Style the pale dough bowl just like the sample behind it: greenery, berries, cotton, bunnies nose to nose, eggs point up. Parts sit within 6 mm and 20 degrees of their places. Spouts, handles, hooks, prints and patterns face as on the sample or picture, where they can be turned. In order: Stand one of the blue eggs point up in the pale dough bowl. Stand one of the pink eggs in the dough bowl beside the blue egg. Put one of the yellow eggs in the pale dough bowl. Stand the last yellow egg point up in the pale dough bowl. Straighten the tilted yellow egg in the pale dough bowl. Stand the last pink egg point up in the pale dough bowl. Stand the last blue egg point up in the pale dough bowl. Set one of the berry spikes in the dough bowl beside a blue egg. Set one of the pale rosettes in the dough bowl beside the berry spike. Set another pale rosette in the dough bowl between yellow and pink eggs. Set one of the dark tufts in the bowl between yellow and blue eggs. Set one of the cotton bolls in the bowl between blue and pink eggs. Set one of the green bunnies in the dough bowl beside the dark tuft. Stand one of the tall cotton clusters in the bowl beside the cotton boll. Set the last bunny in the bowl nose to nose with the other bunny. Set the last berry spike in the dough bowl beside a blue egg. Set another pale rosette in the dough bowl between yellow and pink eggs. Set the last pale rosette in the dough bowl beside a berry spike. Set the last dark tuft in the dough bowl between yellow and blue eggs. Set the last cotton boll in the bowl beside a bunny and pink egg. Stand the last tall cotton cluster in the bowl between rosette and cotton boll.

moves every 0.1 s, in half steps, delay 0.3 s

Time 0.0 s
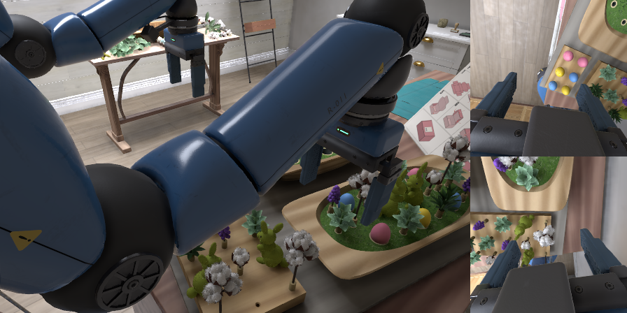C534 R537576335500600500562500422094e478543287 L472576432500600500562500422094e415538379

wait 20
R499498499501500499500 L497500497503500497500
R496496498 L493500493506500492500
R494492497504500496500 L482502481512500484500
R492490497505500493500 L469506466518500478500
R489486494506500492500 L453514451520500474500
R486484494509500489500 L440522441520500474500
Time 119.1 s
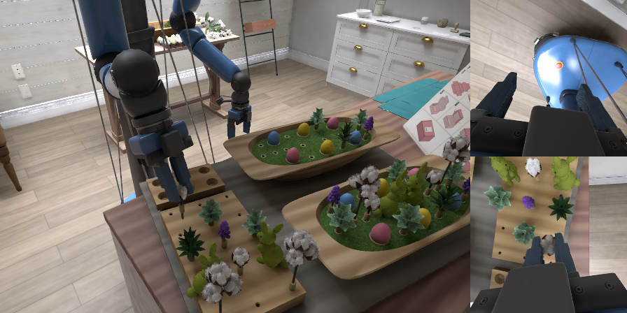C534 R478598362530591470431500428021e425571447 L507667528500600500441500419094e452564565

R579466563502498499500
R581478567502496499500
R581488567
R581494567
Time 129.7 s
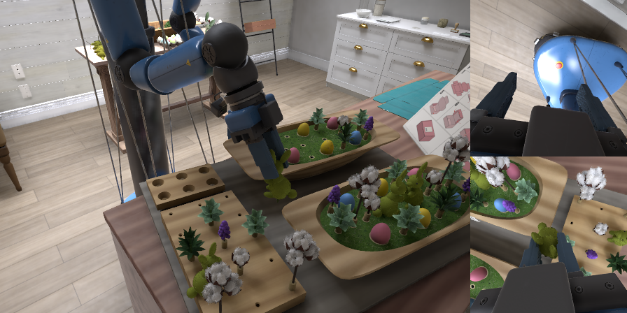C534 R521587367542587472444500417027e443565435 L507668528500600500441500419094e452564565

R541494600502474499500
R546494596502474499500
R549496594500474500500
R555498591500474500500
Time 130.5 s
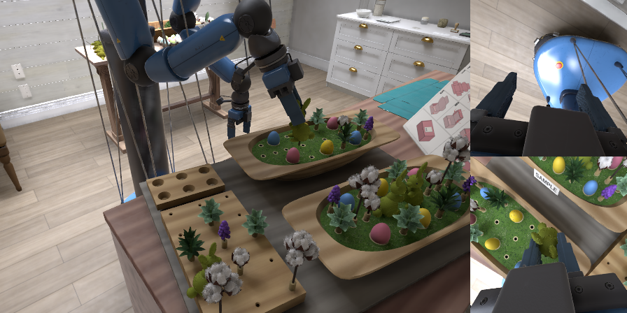C534 R539583410549587490480500402027e445567446 L507667528500600500441500419094e452564565

R566514574500476500500
R557530561502480499500
R543542546502486499500
R524542526500492500500
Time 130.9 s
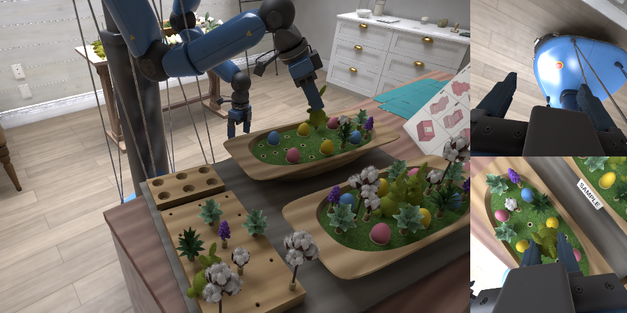C534 R553583428550587499500500400027e453564448 L507667528500600500441500419094e452564565

R509532509
R500516500
R499504498
hold
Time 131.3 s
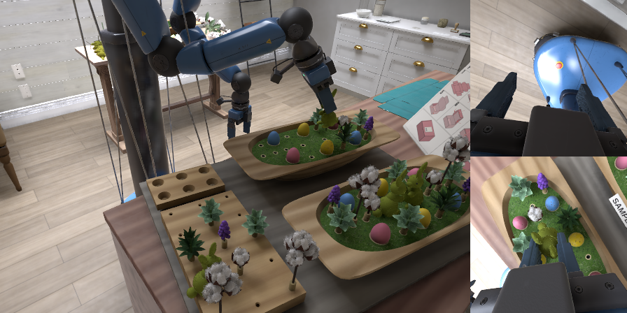C534 R563591439549587505511500401027e458562450 L507668528500600500441500419094e452564565

hold
R500508500
R497516499
R497522499
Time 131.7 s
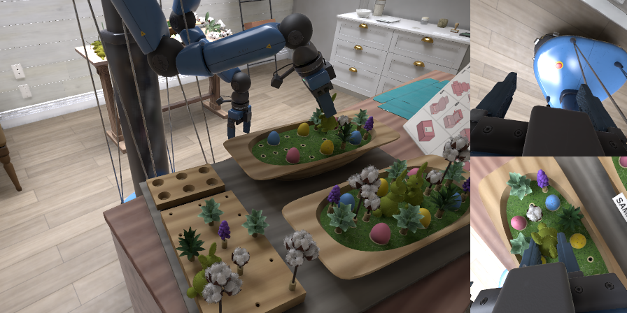C534 R563593439550587506511500401027e458562450 L507667528500600500441500419094e452564565

R499524498
R500526500
R500524500
R500518500
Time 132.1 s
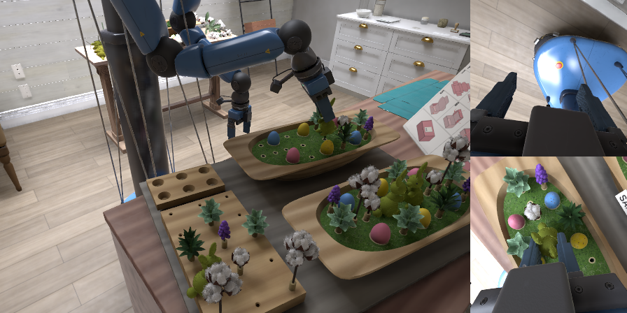C534 R563597439549587506511500401027e457563450 L507667528500600500441500419094e452564565

R500512500
R498506501
R498502501
hold
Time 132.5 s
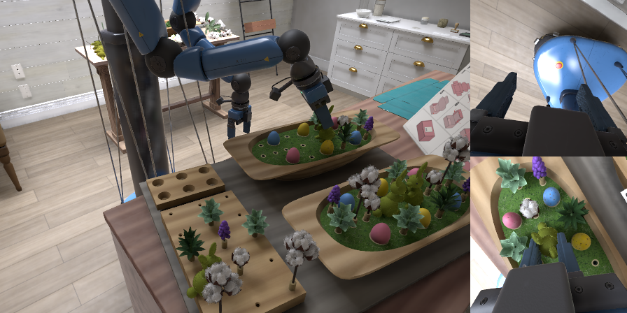C534 R563602439549587506511500401027e456563450 L507668528500600500441500419094e452564565

hold
R500500500500498500521
hold
R500500500500500500500
hold
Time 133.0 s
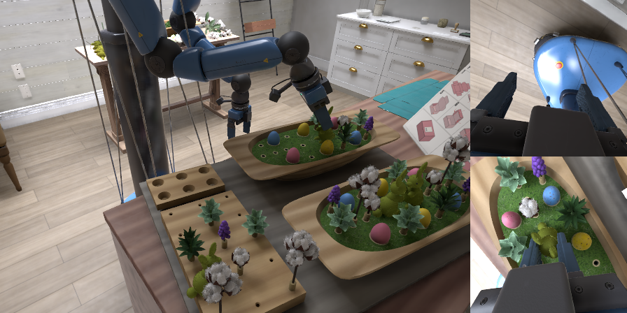C534 R563602439550587506511500401027e456563450 L507667528500600500441500419094e452564565

hold
hold
hold
hold
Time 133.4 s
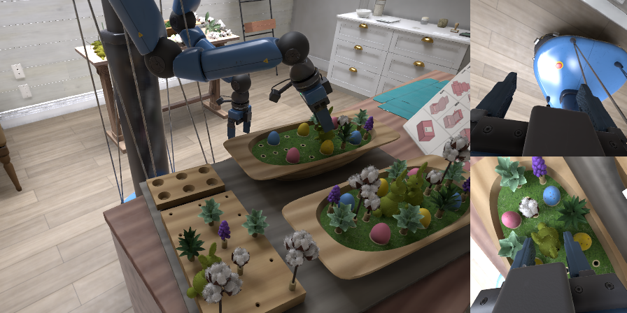C534 R563603439550587506511500401048e456563450 L507668528500600500441500419094e452564565

R500486500
R499468498
R496444491
R490426480
R479422459501502502500
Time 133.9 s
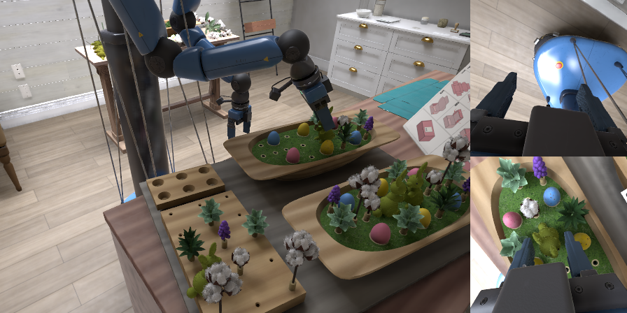C534 R563600439550587506512500401048e456563450 L507668528500600500441500419094e452564565

R467432438500502504497
R460448424
R455462415499502503500
R453474410500502504497
